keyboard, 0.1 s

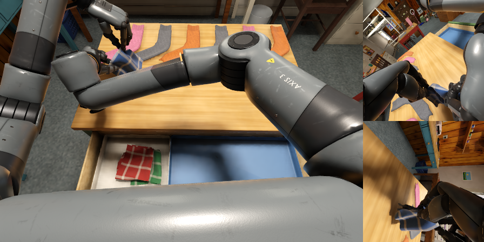R -238 427 426, 42 71 57, -81 2 58, 0, tips 16 36 125, 24 51 125, 6 51 125, -13 42 57. L -196 385 480, 0 100 1, -100 0 -2, 0, tips 16 -35 124, 24 -50 125, 6 -48 125, -14 -43 56. Base. Head -3 63. Camera 661, 0 89 45, 100 0 0

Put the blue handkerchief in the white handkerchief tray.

R> d2 r2 s2 k1 q1 ring 0 1 -1
